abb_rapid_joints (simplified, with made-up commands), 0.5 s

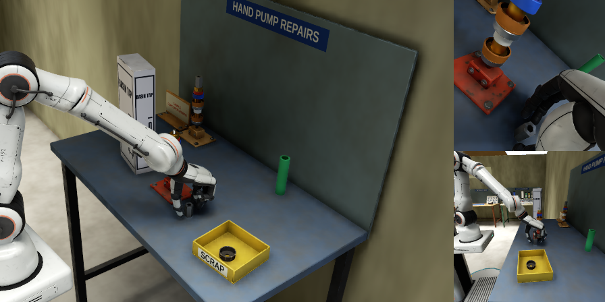R joints 23 7 124 41 26 -75, 575 -126 34, 0 0 -100, 100 9 0, 45, tips 21 33 177, 34 100 178, 9 99 178, -14 57 94, -30 55 85. Torso joints 472. Camera -286 -1073 981, 63 59 -50, 71 -70 7
MoveAbsJ [22.5,6.6,124.2,41.0,25.8,-74.7], v10, fine, tool0;
g_MoveTo 45.0;
Set_thumb [21.4,33.0,176.6];
Set_index [33.9,99.5,177.9];
Set_middle [9.0,99.1,177.6];
Set_ring [-14.1,57.1,93.6];
Set_little [-30.3,55.2,84.5];
Set_torso [471.7];

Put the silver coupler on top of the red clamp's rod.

g_MoveTo 30.0;
Set_thumb [21.5,41.1,176.6];
Set_index [33.9,90.8,177.9];
Set_middle [9.0,91.7,177.6];
Set_ring [-14.1,57.1,93.5];
Set_little [-29.9,55.1,84.5];
